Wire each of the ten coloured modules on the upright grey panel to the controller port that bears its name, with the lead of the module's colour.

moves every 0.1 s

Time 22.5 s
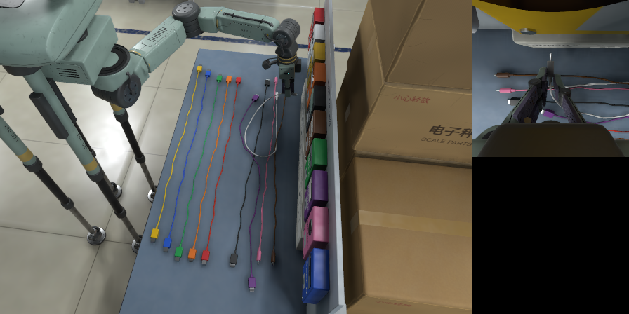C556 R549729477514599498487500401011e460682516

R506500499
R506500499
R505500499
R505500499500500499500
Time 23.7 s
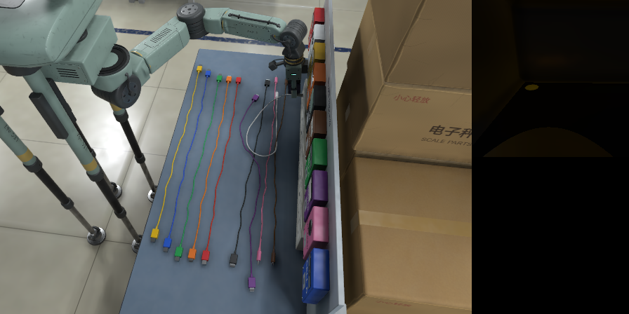C556 R555730477514599498488500401011e464681513

hold
hold
R502500499500500500500
R499499501500500501500
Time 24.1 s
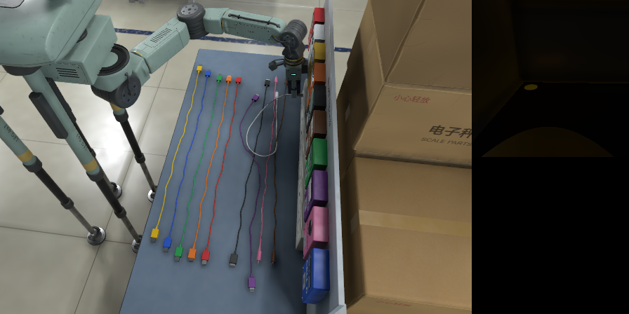C556 R555730477514599499488500401011e464681513

R498499501500500501500
hold
hold
R500500500500500500500
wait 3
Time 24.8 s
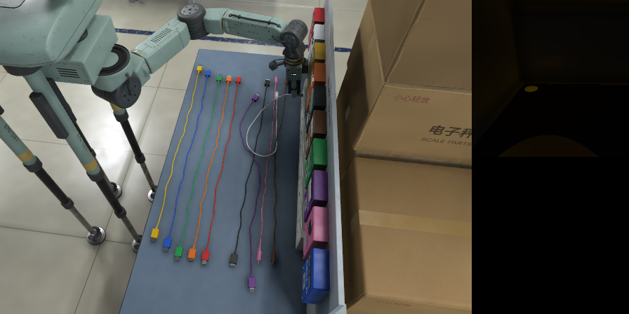C556 R555730477514599498488500401011e464681513

R499499501500500500510
hold
hold
R500500499
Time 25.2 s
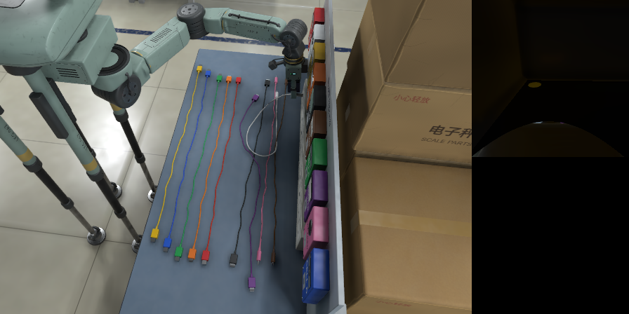C556 R554729477514599498488500401021e464681513

hold
hold
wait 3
R500500500500500501500
hold
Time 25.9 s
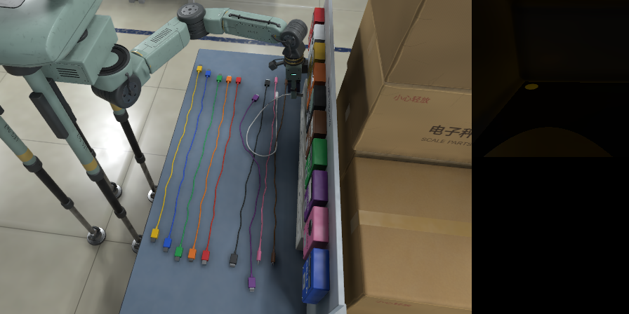C556 R555729477514599498488500401021e464681513

hold
R493491501500499500500
R486482502500497500500
R485483502500491500500
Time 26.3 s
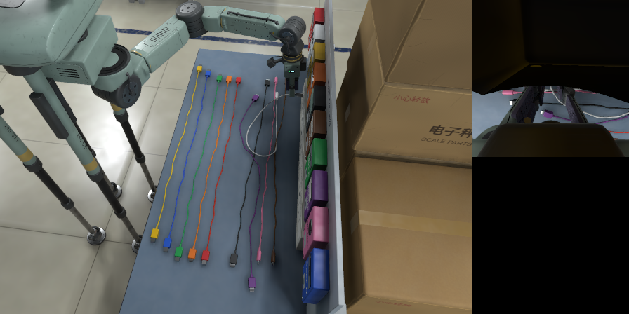C556 R552726477513599499490500401021e462679514

R488488502500484500500
R490492502500482500500e493489503
R490492502500482500500
R490492503500482500500
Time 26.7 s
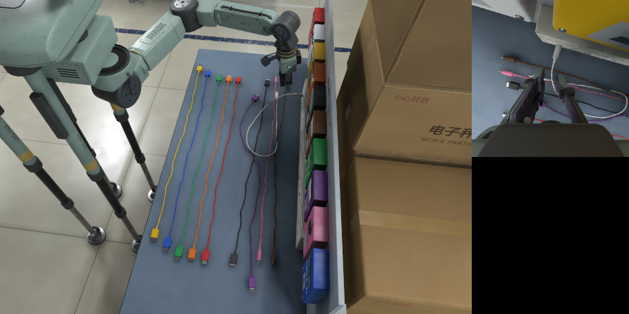C556 R547721478514599502515500401021e458675516

R492493504500481501500
R494495507500481501500
R495495509500482500500
R496496511500482500500
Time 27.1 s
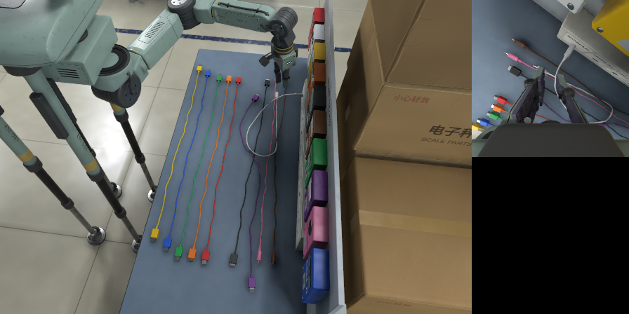C556 R544718481512599506543500410021e456673517

R498498511500482500500e496493501
R500499511500482500500
R500499511500482500500
R501499512500482500500
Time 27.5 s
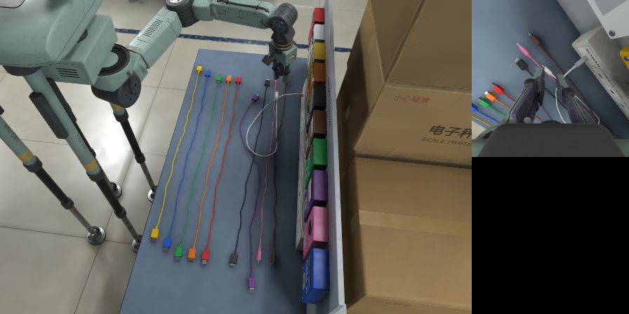C556 R543718486510599509566500425021e456671517

R501499512500482500500
R501500511500482500500
R502501512501482500500
R502501512501481500500e501495498
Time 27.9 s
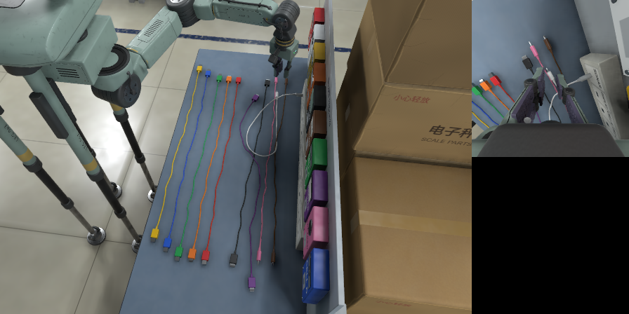C556 R544718491507599512584500446021e456671516

R502501511500482500500e501495498
R502501511500482500500
R502503511500481500500
R503504510500481499500
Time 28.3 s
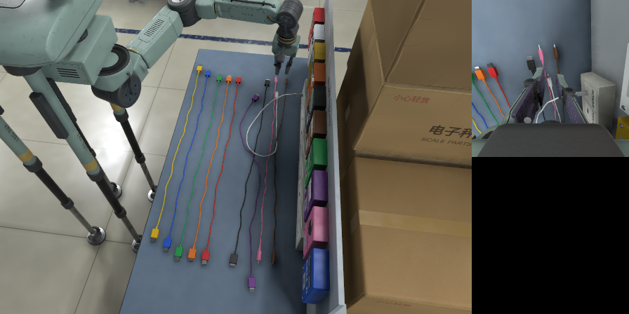C556 R545718496503599513596500472021e457670515

R504508510500483500500
R510522510500490500500
R515535509e509515497
R512535505
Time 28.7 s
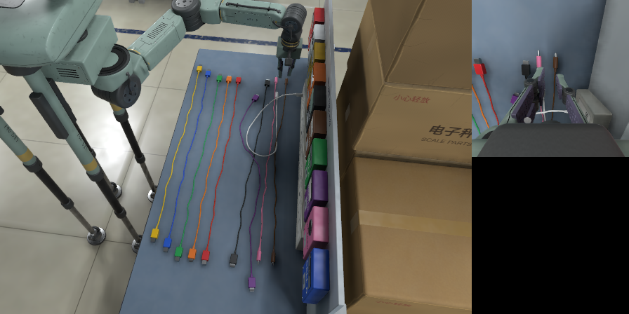C556 R549727500501599513599500488021e461675514

R507525501501500500500
R503512499
hold
R500500500
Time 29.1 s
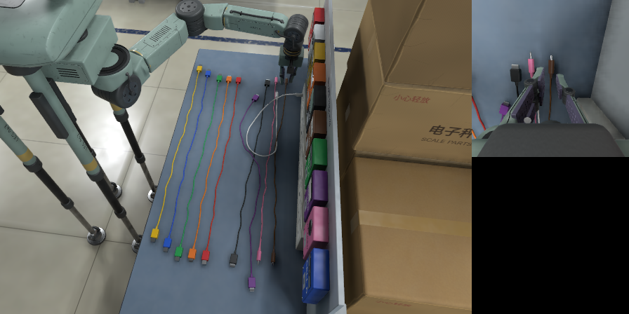C556 R551734500501599514599501488021e462678513

hold
hold
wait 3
R501507500
R501514499
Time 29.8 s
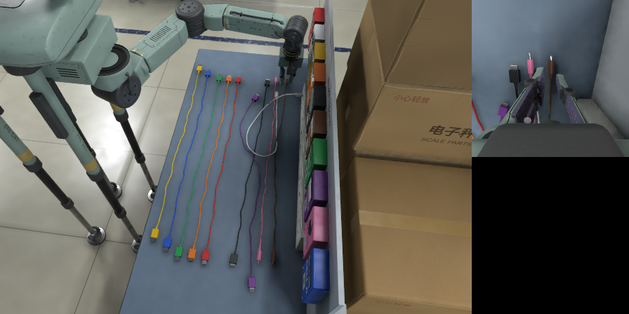C556 R551735500501599514599500488021e462679513

R501516499
R501513499
R500506500
R500502500
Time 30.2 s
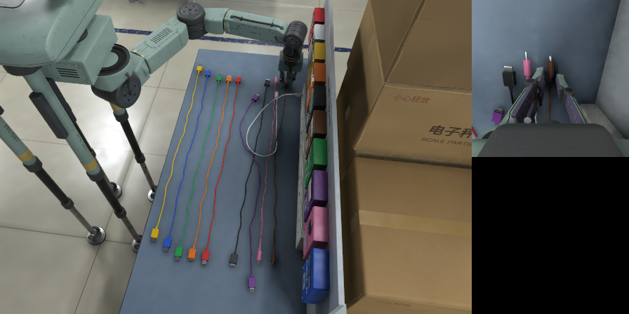C556 R551740500501599514599500488021e463681514

R500502500500500499479
hold
R500502500500500500500
hold
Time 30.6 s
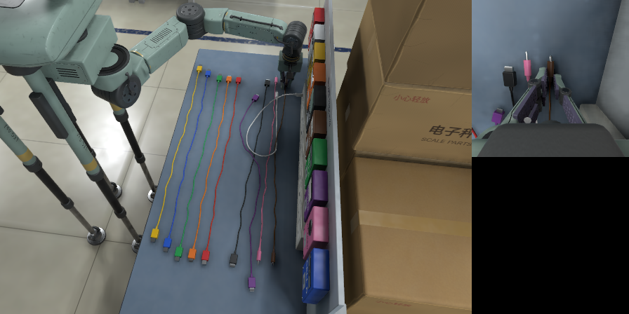C556 R551740500502599514599500488012e462682514

hold
hold
hold
hold
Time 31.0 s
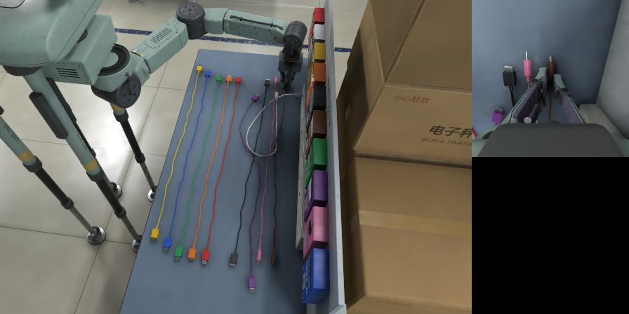C556 R551740500501599514599500488011e462682514

R499491500e497492501
R495482499500503500500e493488503
R485479499500509500500e484489509
R475484498500514500500e476491514
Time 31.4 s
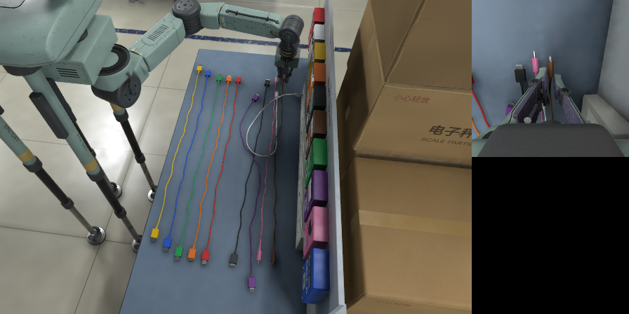C556 R548735500503599514598500482011e459678516

R471486498500517500500e470491516
R469486497499518501500
R468486497499519501500
R469487497500518501500
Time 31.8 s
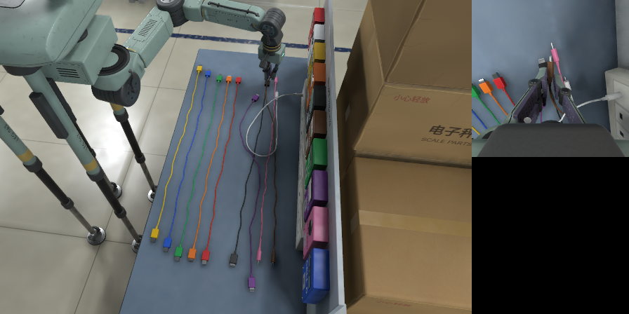C556 R533728499508599513588499453011e446675523

R471488496500518501500
R473489494500518501500e474495508
R473490491500519501500e475495507
R475490487499518501500e480497505
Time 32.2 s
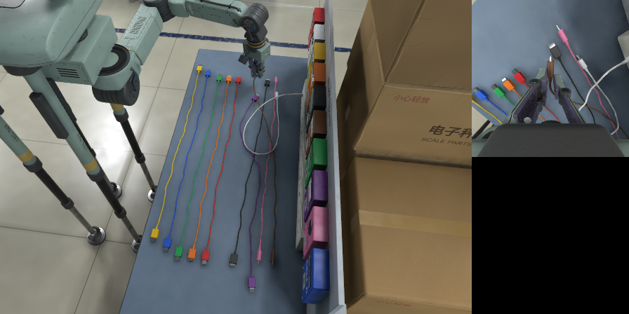C556 R520723495510599511572500430011e434673526

R477492481499518501500
R480494475500518500500
R483497471500518500500
R486499468500518501500
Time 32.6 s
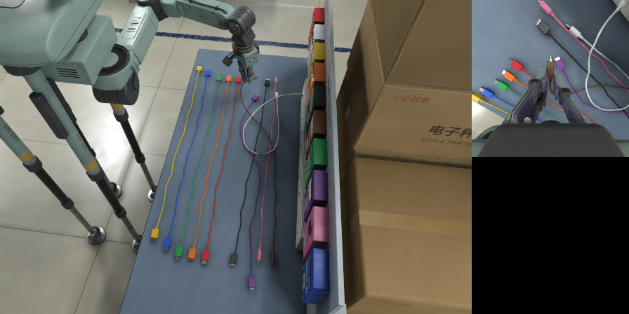C556 R512721484513599507550500413011e429674528

R487499465500519501500e505500499
R488500464499518501500e506499499
R488500462499518500500e509500498
R489500464500518500500
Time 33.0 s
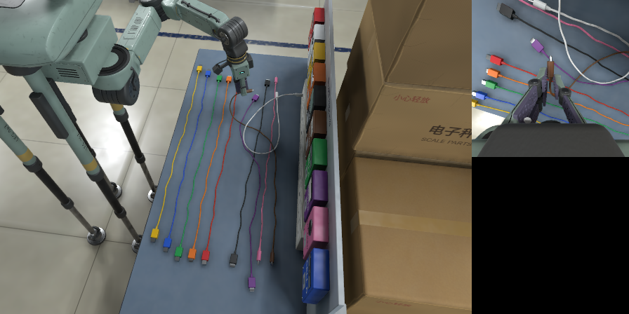C556 R506720468514599504524500403011e432674527

R489500462500519500500
R489500463499518501500
R490500462499518501500e520501494
R492500462500517500500e522496492
